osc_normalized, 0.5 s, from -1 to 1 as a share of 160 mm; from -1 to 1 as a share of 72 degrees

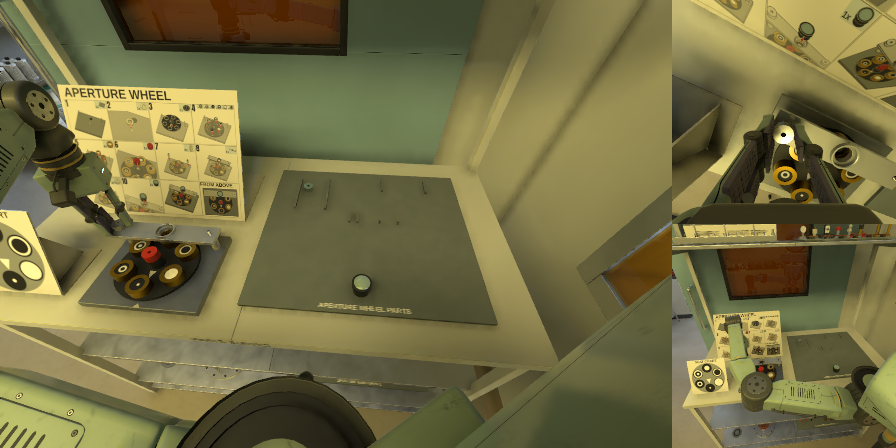R 798 184 884, 0 0 -100, -13 -99 0, 24. Base. Camera 226 -38 1309, 59 -32 -74, -48 -88 0

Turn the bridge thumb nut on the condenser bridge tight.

[-0.002, 0.000, 0.005, 0.000, 0.000, 0.145, 0.45, 0.000, 0.000, 0.000]
